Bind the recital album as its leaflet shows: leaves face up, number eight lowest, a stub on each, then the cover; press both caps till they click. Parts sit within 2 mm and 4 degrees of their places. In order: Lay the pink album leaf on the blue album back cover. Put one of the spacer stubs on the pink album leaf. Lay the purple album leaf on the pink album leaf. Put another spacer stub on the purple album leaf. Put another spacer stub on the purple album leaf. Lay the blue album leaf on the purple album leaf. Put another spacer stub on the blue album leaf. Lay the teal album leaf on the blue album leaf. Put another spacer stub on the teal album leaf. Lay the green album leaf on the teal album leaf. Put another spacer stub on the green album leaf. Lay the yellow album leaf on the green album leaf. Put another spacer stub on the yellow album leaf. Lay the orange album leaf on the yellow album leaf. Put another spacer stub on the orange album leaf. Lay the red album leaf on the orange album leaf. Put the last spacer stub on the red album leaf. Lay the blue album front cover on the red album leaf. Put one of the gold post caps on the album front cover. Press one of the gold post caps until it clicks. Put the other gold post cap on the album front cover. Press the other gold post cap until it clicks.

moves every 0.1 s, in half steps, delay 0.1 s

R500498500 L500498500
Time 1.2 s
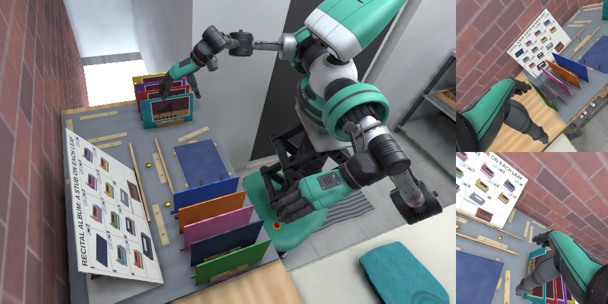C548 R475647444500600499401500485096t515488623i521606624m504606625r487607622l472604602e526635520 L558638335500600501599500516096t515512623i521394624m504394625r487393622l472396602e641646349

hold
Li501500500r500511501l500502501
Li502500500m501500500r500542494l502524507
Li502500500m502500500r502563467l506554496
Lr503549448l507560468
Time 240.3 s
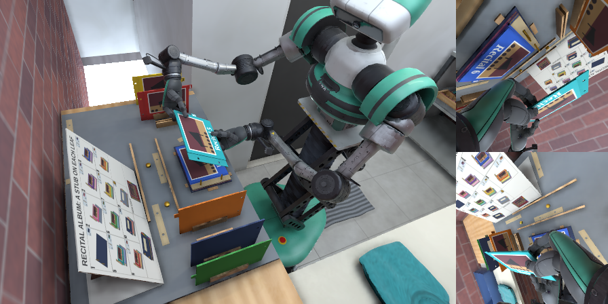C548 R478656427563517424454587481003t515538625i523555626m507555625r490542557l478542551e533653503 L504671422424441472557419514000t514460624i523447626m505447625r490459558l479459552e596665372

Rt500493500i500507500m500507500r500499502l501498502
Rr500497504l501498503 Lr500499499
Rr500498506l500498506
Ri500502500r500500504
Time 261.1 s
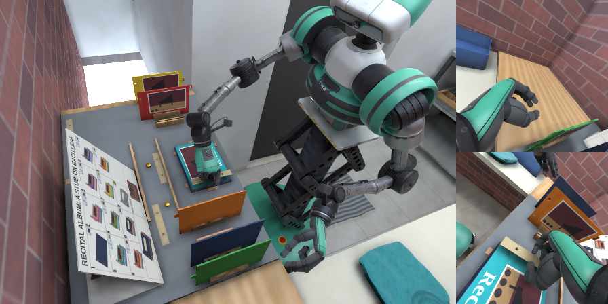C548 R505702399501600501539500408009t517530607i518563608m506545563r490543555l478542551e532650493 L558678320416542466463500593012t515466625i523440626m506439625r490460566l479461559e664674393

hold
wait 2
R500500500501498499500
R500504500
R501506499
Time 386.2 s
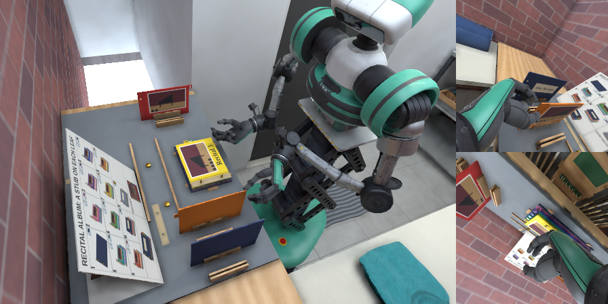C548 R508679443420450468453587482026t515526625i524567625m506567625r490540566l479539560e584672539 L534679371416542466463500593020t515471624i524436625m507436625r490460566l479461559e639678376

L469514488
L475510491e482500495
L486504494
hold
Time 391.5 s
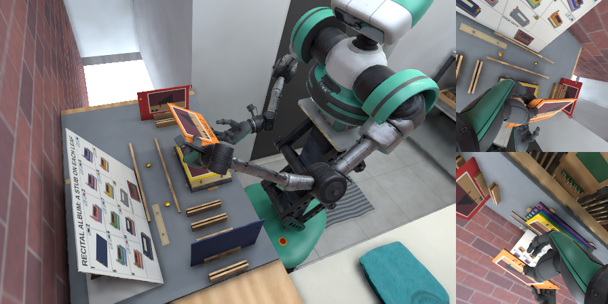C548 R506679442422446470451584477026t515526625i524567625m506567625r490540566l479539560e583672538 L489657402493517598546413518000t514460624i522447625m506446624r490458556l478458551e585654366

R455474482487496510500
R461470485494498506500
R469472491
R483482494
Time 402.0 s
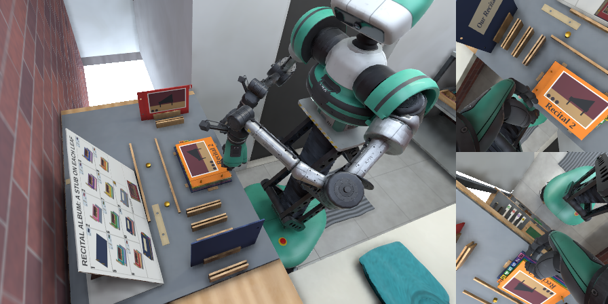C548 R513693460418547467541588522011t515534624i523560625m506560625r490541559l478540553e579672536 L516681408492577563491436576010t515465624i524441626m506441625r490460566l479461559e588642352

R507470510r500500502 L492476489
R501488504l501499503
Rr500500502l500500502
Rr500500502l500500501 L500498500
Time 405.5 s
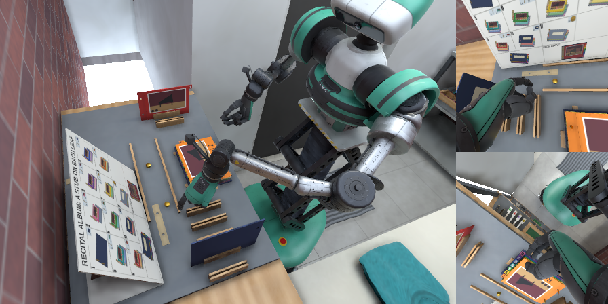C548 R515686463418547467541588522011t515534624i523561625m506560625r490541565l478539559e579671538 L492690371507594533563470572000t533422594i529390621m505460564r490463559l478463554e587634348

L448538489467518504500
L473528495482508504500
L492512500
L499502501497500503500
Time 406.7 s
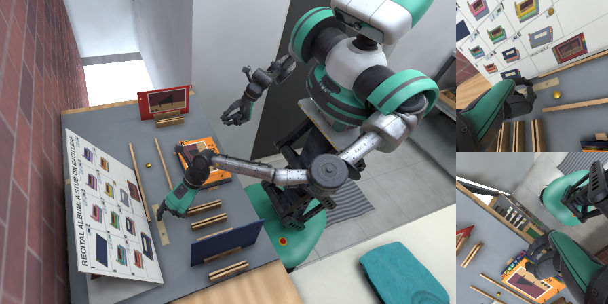C548 R515686463418547467541588522011t515534624i523561625m506560625r490541565l478539559e578671538 L481704366508599507574490566000t533422594i529390621m505460564r490463559l478463554e578637360

L501516501
hold
Li499501501
L500500500
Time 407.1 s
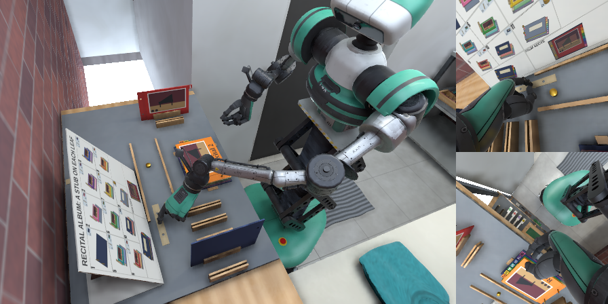C548 R515686463418547467541588522011t515534624i523561625m506560625r490541565l478539559e578671538 L481709366507599507574490566000t533422594i529390621m505460564r490463559l478463554e578638361

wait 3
L501500499
L504500496
L517500486
L532500475i500501500
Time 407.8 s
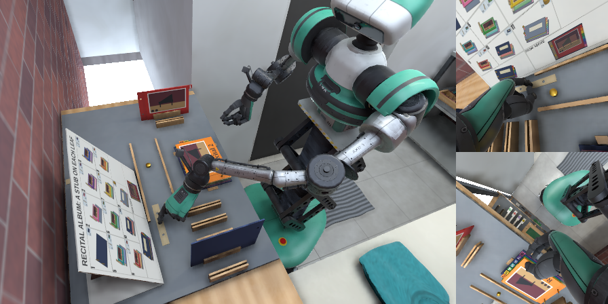C548 R515686463418547467541588522011t515534624i523561625m506560625r490541565l478539559e578671538 L481709366507600507574490566000t533422594i529390621m505460564r490463559l478463554e578639361

L537500470
L535500472
L520500483
Li499501501
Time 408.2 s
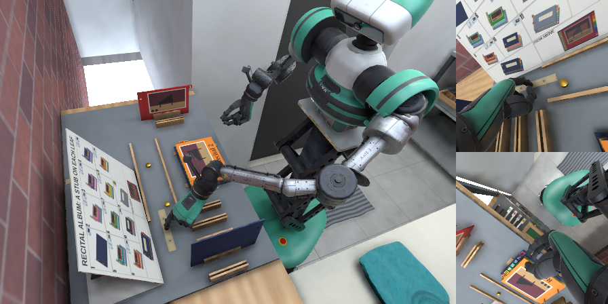C548 R515686463418547467541588522011t515534624i523561625m506560625r490541565l478539559e578671538 L487709361507600506574490566000t533422594i530390621m505460564r490463559l478463554e584639353

hold
Li498502501
L501500499
hold
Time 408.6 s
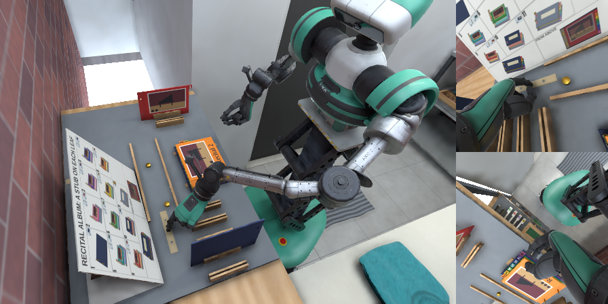C548 R515686463418547467541588522011t515534624i523561625m506560625r490541565l478539559e578671538 L488709360507600506574490566000t533422594i529390621m505460564r490463559l478463554e585639353

L501496499
L501468499
L500438500
L500428500i501500500
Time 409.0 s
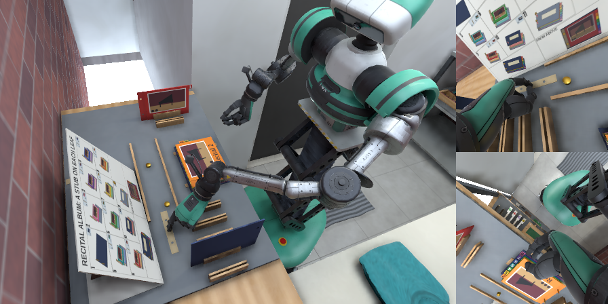C548 R515686463418547467541588522011t515534624i523561625m506560625r490541565l478539559e578671538 L488706360507599507574490566000t533422594i528391622m505460564r490463559l478463554e585639352

L500436503i501499499
L500460500
hold
L500498500
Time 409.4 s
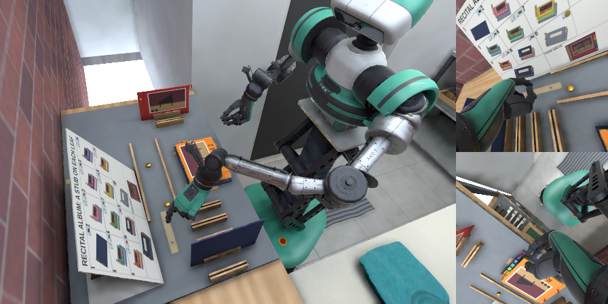C548 R515686463418547467541588522011t515534624i523561625m506560625r490541565l478539559e578671538 L488694360507600507574490566000t533422594i529391621m505460564r490463559l478463554e586635349

hold
hold
Lt500501502
Lt498515515i496501501m500500502r500499500
Lt493544530i491502502m500499505r500499501l500500501
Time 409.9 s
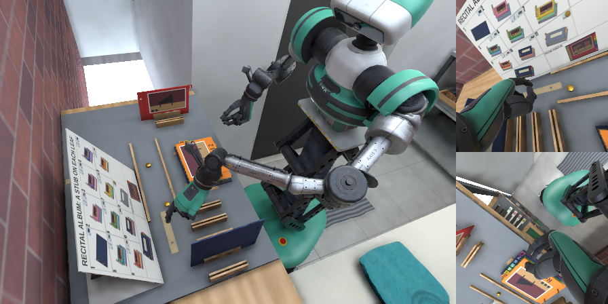C548 R515686463418547467541588522011t515534624i523561625m506560625r490541565l478539559e578671538 L488694360508599507574490566000t533423596i528390621m505460564r490463559l478463554e586635349

Lt487570528i490504503m501498507r500498505l501499503
Lt487565514i492503502m501499506r500499504
Lt489545499i495503501m500498505r500500503l501499504
Lt494524495m500498504r500500502
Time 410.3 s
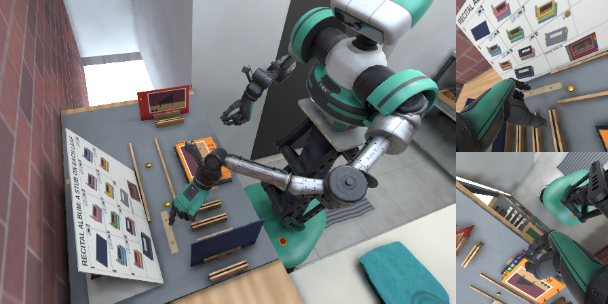C548 R515686463418547467541588522011t515534624i523561625m506560625r490541565l478539559e578671538 L488694360508599507574490566054t520495627i517394624m506458571r490461563l479462557e586635349

Li499500500
Lr500499501
Lr500499501
Lr500499501
Lt500498501i500501500r500499501
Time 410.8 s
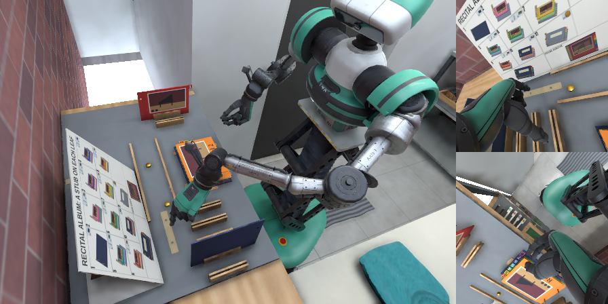C548 R515686463418547467541588522011t515534624i523561625m506560625r490541565l478539559e578671538 L488694360508599507574490566071t515512623i515395624m506456575r490461565l479461559e586635349

L497498500500502500500t500489501i500506501
L493496496500504500500t500485501i500511502
L489496494501506501500t500487498i500514499
L485498493501508501500t500490492i500513493
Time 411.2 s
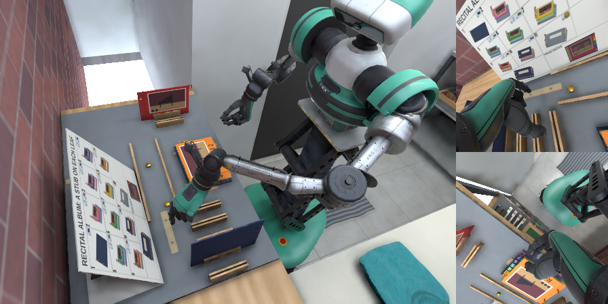C548 R515686463418547467541588522011t515534624i523561625m506560625r490541565l478539559e578671538 L487694359508599507575490565054t516499624i515404625m506456575r490460566l479461559e585635350

L482502490500512503500t500488485i500511487
L479506490499514501500t500490486i500511485
L478512488499516501500t501490490i501510490
L476518487498518504500i501509496
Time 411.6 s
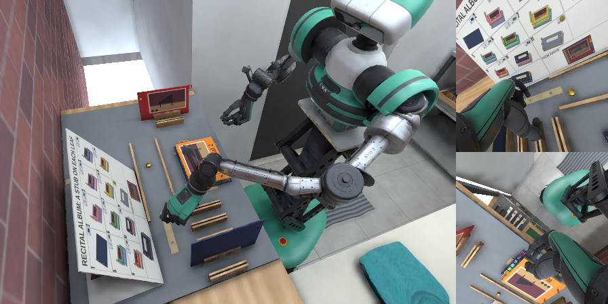C548 R515686463418547467541588522011t515534624i523561625m506560625r490541565l478539559e578671538 L483695357508600506581490557030t516485609i516422610m506456575r490460566l479461559e584634351

L478520485497518506500t501494498i501502499e491502511
L479518487496518504500t500498499i500501499
L481512485496516507500t500497499i501504498m500500499r500500499l500500499
L485510487496514507500t500501500i500503500m500500499r500500501l500499500
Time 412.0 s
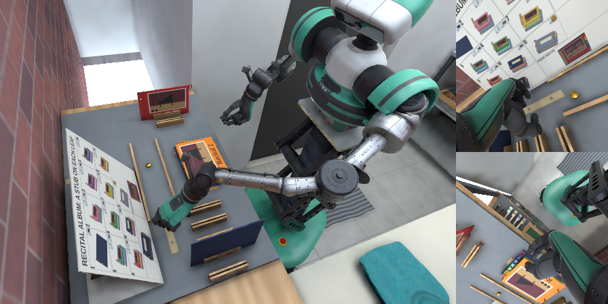C548 R515686463418547467541588522011t515534624i523561625m506560625r490541565l478539559e579671538 L477700354505600503589495545020t517478606i517428607m506456574r490460566l479461559e581635354

L487508490497512506500i500501500r500500501
L492506491498510504500t500494499i501506499m500500498r500500498l500500499
L493506493498506504500t500498500i500500501m500500501r499500500l500501500
L496506496t500497500i500502500m500500501r500500499
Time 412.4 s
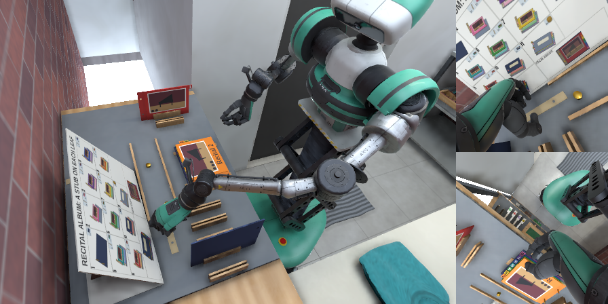C548 R515686463418547467541588522011t515534624i523561625m506560625r490541565l478539559e579671538 L475702352502600501592498538016t517475606i517433607m506456573r490460565l479461559e581635355

L499504499499502501500t500502501i499497501r500500501
hold
hold
Li500499500
hold
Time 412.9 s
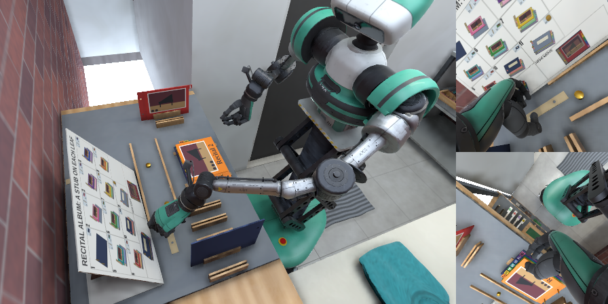C548 R515686463418547467541588522011t515534624i523561625m506560625r490541565l478539559e579671538 L475703351501600500593499537018t517476606i517430608m506456574r490460566l478462559e581636355

hold
L501520501
L501540501
L500544503501500501500
L501536501
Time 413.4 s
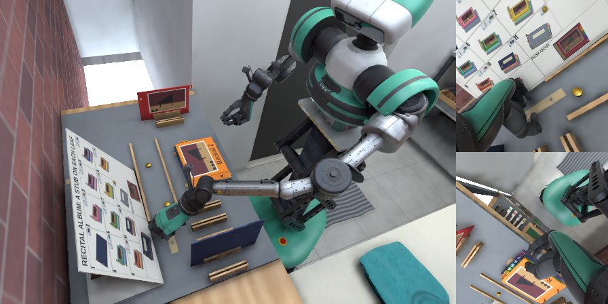C548 R515686463418547467541588522011t515534624i523561625m506560625r490541565l478539559e579671538 L475709351501600500593499537018t517477606i517430608m506456574r490460566l478462559e580637357

L501528501
L500518500
L503510500
hold
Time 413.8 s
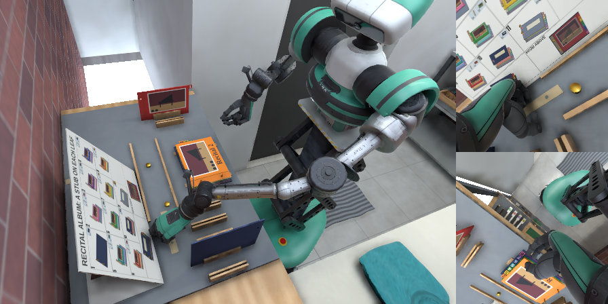C548 R515686463418547467541588522011t515534624i523561625m506560625r490541565l478539559e579671538 L475714351500600501593500537018t517477606i517430607m506456574r490460566l478462559e579640360

hold
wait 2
Lt501495500i501504501
hold
Li500504501
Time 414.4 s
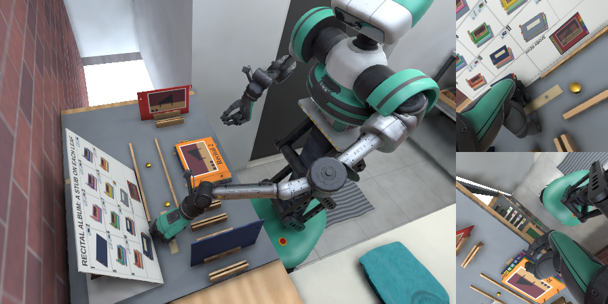C548 R515686463418547467541588522011t515534624i523561625m506560625r490541565l478539559e579671538 L475714351500600500593500537016t517474606i517431607m506456574r490460566l478462559e579640360

Li500504500
Li500504500
Lt500498501i500504501
Lt500498501i500504501
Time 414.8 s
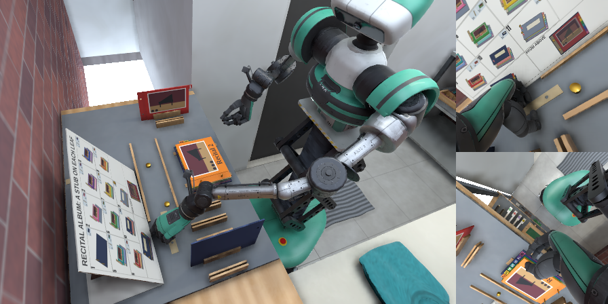C548 R515686463418547467541588522011t515534624i523561625m506560625r490541565l478539559e579671538 L475714351500600500593500537011t518471606i518435607m506456574r490460566l478462559e579640360

Lt500497501i500504501
Lt500497500i500505500
Lt500497499i500505500
Lt500499499i500502499
Lt501496498i501505498m500500498r500499498l501499498
Lt501493497i502507497m500500497r500500497
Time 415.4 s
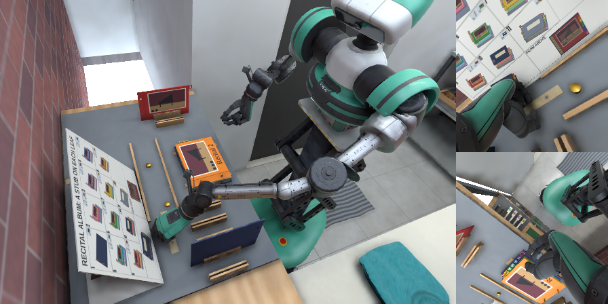C548 R515686463418547467541588522011t515534624i523561625m506560625r490541565l478539559e579671538 L475714351500600501593500537008t517470607i518437607m506456574r490460566l478462559e579640360

Li501507497m500500497r500500497l501499497
L501506501t500492497i501508497m500500497r500500497
Lm500500497r500500497l500500498
Lm500500497r500500497l500500498
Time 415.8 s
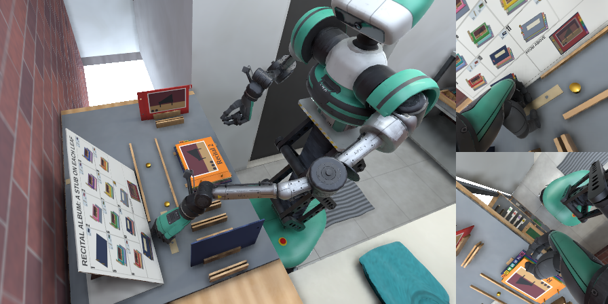C548 R515686463418547467541588522011t515534624i523561625m506560625r490541565l478539559e579671538 L475714351500600500593500537008t518470606i518437607m506456570r490460562l479460556e579640360

R499498499
Lm500500497r500499497l500499498
R494500506499508501500e516504499 L503502500
R490506518494522506500e528506501 L503496500m500500497r500499498l500499498
R485512531490538510500e538504505 L501488501
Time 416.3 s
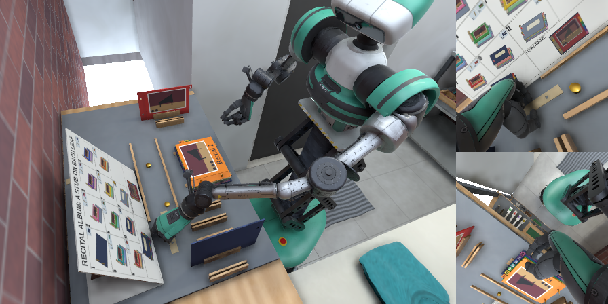C548 R515686463417546469542589521011t515534624i523561625m506560625r490541565l478539559e580671537 L475714351500600501593500537008t518470607i518437608m506456566r490459558l479459553e579640360

R482516539487554515500e547506500 L501480501m500499498r499499498l500499498
R481518543483562517500t500499500e551508490 L500474500
R482518542481564518500e550512480 L501474501501502499500
R482518539480564517500e546516470 L500476503502504496500
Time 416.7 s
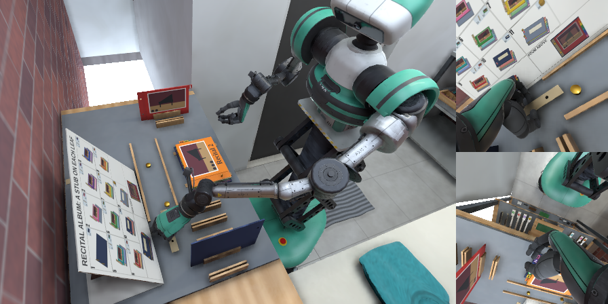C548 R510690472407536497536593497012t514534624i523561625m506560625r490541565l478539559e588673537 L475711352500600500593500537008t518470607i518438608m506455563r490458556l478458551e580639359

R481516535478562518500e539518463 L497478506503506494500
R482516531476562518500e535516458 L496480510506510492500
R485514528474562516500e531516451 L498482513507514490500
R487510524471562516500 L498480516509516492500
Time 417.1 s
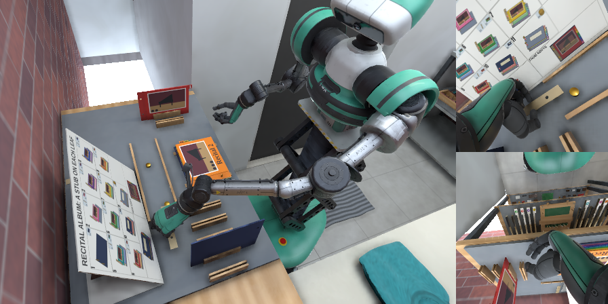C548 R506693482411527536516594468012t514533624i523561625m506560625r490541565l478539559e597677529 L474707353505600503594495533009t518470607i518438608m506455563r490458556l478458551e578637359

R488510520470560518500e509510461 L502484517507518490500
R490508518470560518500e493506479 L504484518509518489500
R490508518469558516500e483504491 L505484520510520490500
R491506517466556516500e482504495 L505484523510522493500
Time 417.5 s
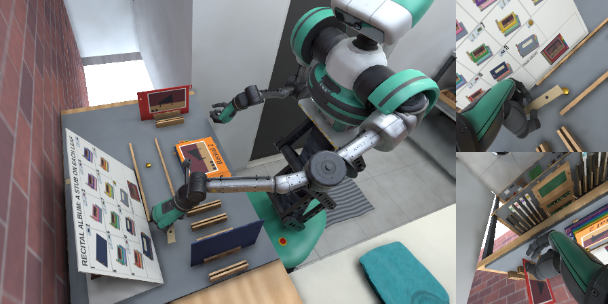C548 R505696488432529567484584448012t514533624i523561625m506560625r490541565l478539559e598679520 L475703356513599508597486520009t518470607i518438608m506455563r490458556l478458551e575634362

R490502515464556518500e485502495 L511484523509524492500
R491500514463556519500e484502498 L514484526510526493500
R493500513461554520500e486500503 L515482527509528495500
R493500513461552520500e496502498 L516484526509528495500
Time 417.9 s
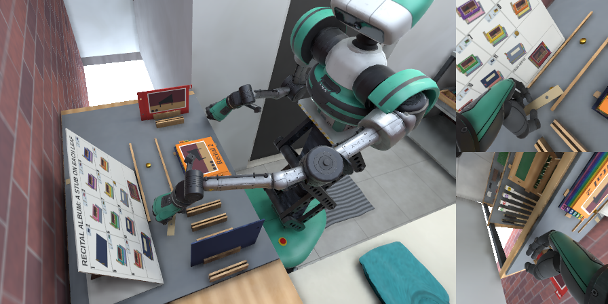C548 R503698492459542581450564442012t514533624i523561625m506560625r490541565l478539559e594680519 L477700362520597512598480500009t518470607i518438608m506455563r490458556l478458551e573632363

R493496513460552519500e499500496 L518482527510528496500
R494496511459550520500e501500501 L519484529509528497500
R495494513457550522500e501498510 L522486529507528499500
R494492514457548522500e510498504 L523488530508528500500
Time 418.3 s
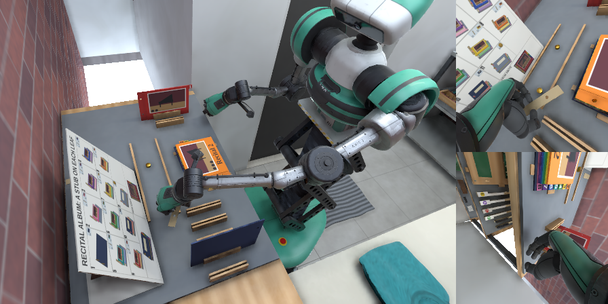C548 R503699495483562576421537452012t514533624i523561625m506560625r490541565l478539559e593680518 L480697368525596513595478478009t518470607i518438608m506455563r490458556l478458551e573632363

R491490514456548523500e514498506 L523486530507528502500
R493490513456546523500e514496514 L525486529507528502500
R494488514456546523500e517494517 L525488529506528503500
R493486515454546524500e522492520 L525488532506530503500
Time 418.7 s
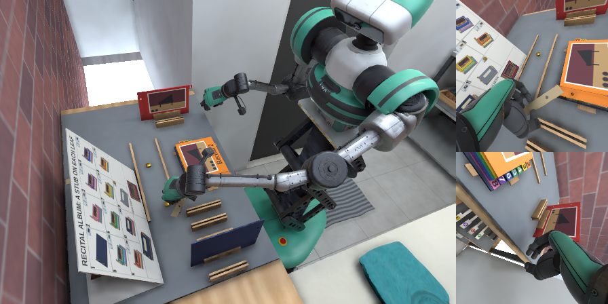C548 R502698497495583555403510476012t514533624i523561625m506560625r490541565l478539559e594680520 L486695374527596512588481457009t518470607i518438608m506455563r490458556l478458551e576634360

R491486517454544527500e529494511 L528490532504528504500
R490486518454542527500e534496509 L528490532504528507500
R490484518454542527500e532492516 L528490532504528507500
R487480518453540529500e532490516 L528492532504528507500
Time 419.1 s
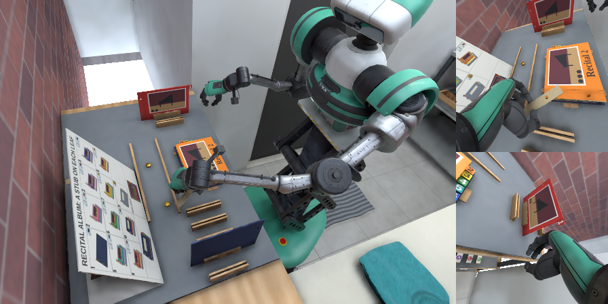C548 R500696499490596525401488510012t514533624i523561625m506560625r490541565l478539559e600678523 L491693381525596509578486439009t518470607i518438608m506455563r490458556l478458551e579637357

R484482518451538530500e534488515 L528494532503528509500
R483480519451538530500e532488513 L529498533501526510500
R481478521453538531500e528486520 L529498533501526513500
R478476524451538533500e527488513 L529500530501526513500
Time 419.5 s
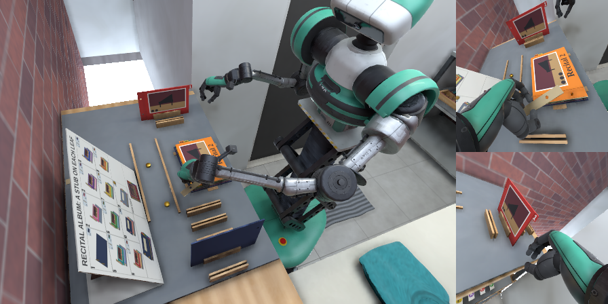C548 R495692502472596495413477544012t514533624i523561625m506560625r490541565l478539559e606676527 L497692388520598506564492424009t518470607i518438608m506455563r490458556l478458551e583639355

R474474525451536533500e522490509 L528502532501526513500
R470474526451534533500e517492506 L526506530500524514500
R467472529451534536500e511498497 L525510529497522514500
R464470529452534537500e502502496 L521514525498518513500
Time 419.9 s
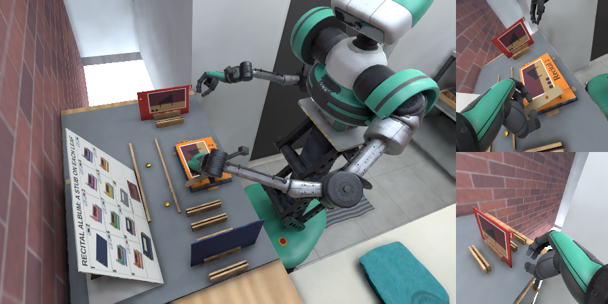C548 R489687506445579473435480573012t514533624i523561625m506560625r490541565l478539559e610674529 L502693395510599503548498413009t518470607i518438608m506455563r490458556l478458551e588643352

R460468527454532536500e492504500 L517516520498514510500
R463470525458528532500e486508491 L511516514498508507500
R470476521468522525500e489510483 L504512507500504506500e506504497
R481484512481512515500e492506486 L501508501
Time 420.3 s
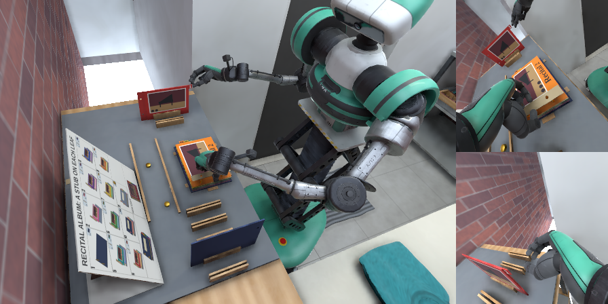C548 R480679512421551465457495590012t514533624i523561625m506560625r490541565l478539559e608675529 L506696400502600500539500408009t518470607i518438608m506455563r490458556l478458551e591646352

R491490505e497502494
R500496503499502501500e502502496
hold
hold
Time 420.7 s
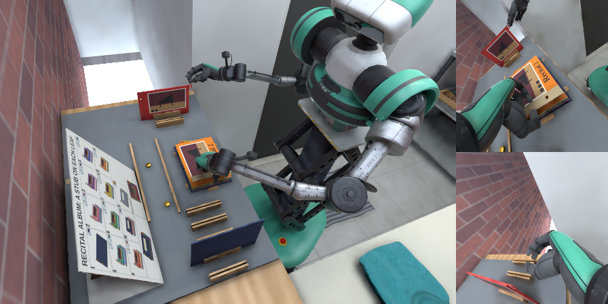C548 R477677514416542466463500593012t514533624i523561625m506560625r490541565l478539559e607675528 L506698400501600501538500408009t518470607i518438608m506455563r490458556l478458551e591645351

hold
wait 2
R500498500 L500508500502502493500
L497516500505502487500
L497518500504502490500
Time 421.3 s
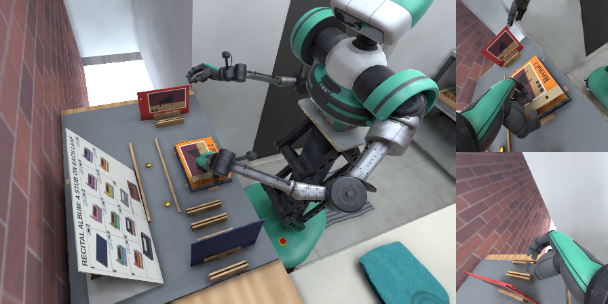C548 R477677514416542466463500593012t514533624i523561625m506560625r490541565l478539559e607676527 L506698400503600501538500407009t518470607i518438608m506455563r490458556l478458551e590645352

L500514500
L500514500501500499500
L500510500
L500504500
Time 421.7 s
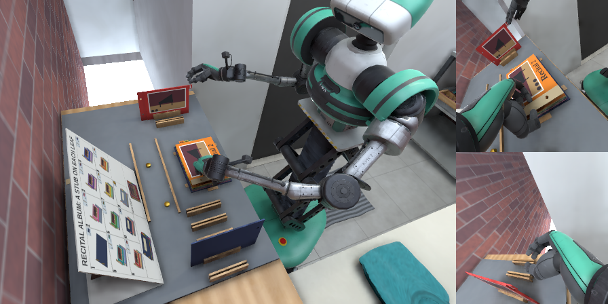C548 R477677514416542466463500593012t514533624i523561625m506560625r490541565l478539559e607676527 L506702400508600504537501407009t518470607i518438608m506455563r490458556l478458551e588646354

hold
hold
hold
hold
L501500501498498504500
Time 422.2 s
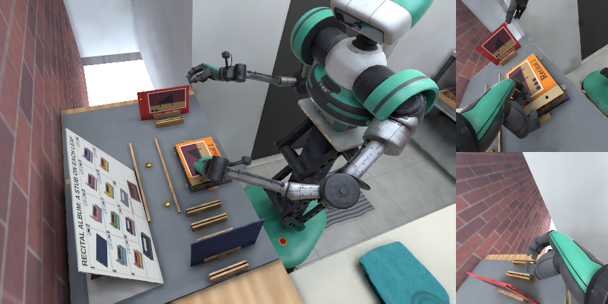C548 R477677514416542466463500593012t514533624i523561625m506560625r490541565l478539559e607676527 L506703400508600504537501407009t518470607i518438608m506455563r490458556l478458551e588647355

L503502503497498508500
L503506503497498506500
L501508501
hold
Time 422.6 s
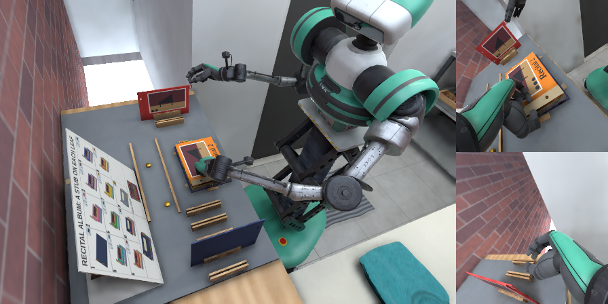C548 R477677514416542466463500593012t514533624i523561625m506560625r490541565l478539559e607676527 L506704400504600502538500408009t518470607i518438608m506455563r490458556l478458551e590647354

L500500500
hold
hold
Lt501494497i501506497r500499500
Lt500498499i500502499
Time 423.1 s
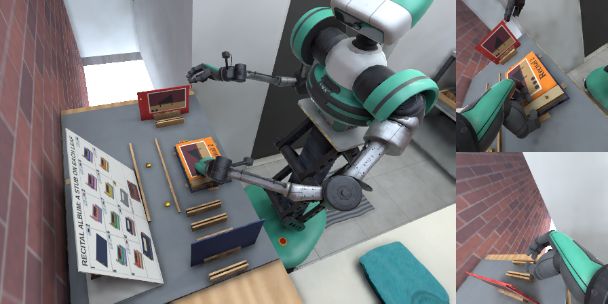C548 R477677514416542466463500593012t514533624i523561625m506560625r490541565l478539559e607676527 L506705400504600502538500408009t518470607i518438608m506455563r490458556l478458551e590648354

Lt500501500i500499500r500501500
Lt500502500r500501500
Lt500503500i500498500
Lt499506500i499493500m500501504r500501502l500501503
